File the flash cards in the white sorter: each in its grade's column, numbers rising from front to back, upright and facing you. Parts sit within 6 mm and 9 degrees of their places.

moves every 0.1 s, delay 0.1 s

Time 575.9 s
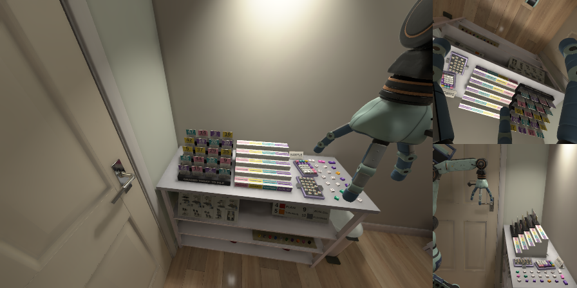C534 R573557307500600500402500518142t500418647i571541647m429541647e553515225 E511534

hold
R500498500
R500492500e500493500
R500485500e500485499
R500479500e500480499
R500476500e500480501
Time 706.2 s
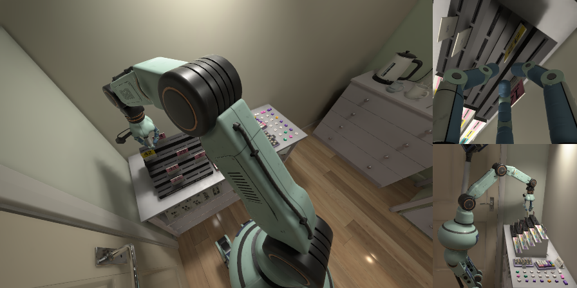C552 R424630346501600500452501588020t500482646i516509646m485509647e492538300 E471552

R490502495
hold
hold
hold
hold
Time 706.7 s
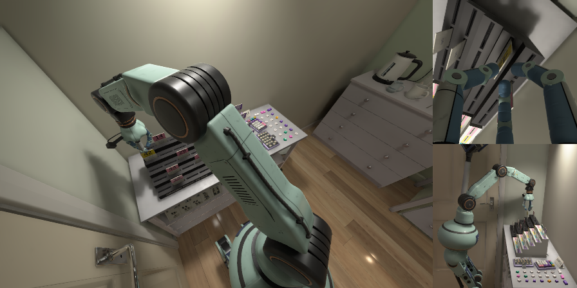C552 R421631345500600500452500588020t500482646i516509646m485509647e490539300 E471552

R500508500
R500516500499500500500t500505500i496498500m505498500
R499518500
R499515501t500505500i496498500m505497500
R500508500t500504500i496497500m504497500
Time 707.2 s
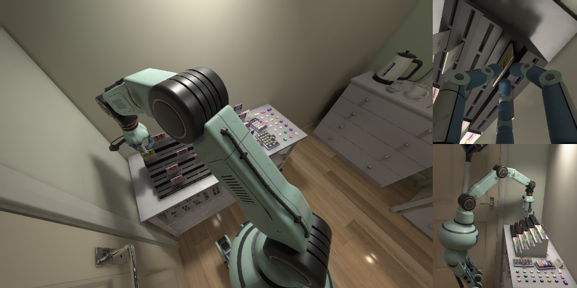C552 R421637345500600500452500588011t500487647i512507647m489507647e489541301 E471552

Rt500501500i498499500m502498499
R500500500t500505498i494496497m507496496
Rt500502499i498499499m503498499
R500498500t500505498i495497497m506497497
R500489500t500508497i492495496m508495496
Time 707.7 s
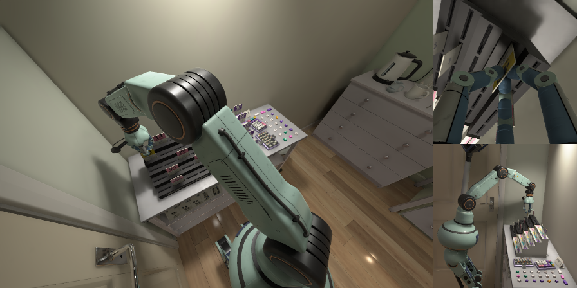C552 R421638345500600500452500588003t500490646i508505646m493505646e489541301 E471552

R501478500t500508496i492494495m509494495
R505467503t500508496i492495495
R510460507i493495496m507494496
R521463515t500506497i494496497m506495496
R532471523m505495496
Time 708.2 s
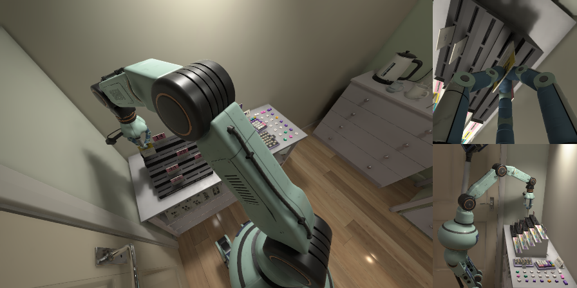C552 R424622347500600500452500588000t500491646i507505645m494504646e495535300 E471552

R540481529499500499500t500505498i495497498m504495497
R543489531t500504498i496497498
R543496532i497497498m503496498
R543499532t500503498i498498498m502497498
R544502532499500499500i499499499m501498499
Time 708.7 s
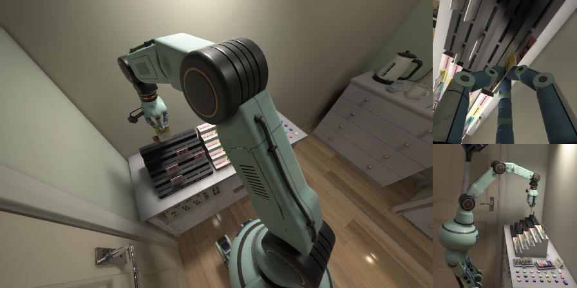C552 R446615364500600499452501588001t500490646i507504645m494504646e506530304 E471552

R543503531
R544504532t500506498i496497498m504496498
R544504532t500508496i493495496m507494496
R543504531499500499500m507494495
R543504532t500506497i495496497m505495496
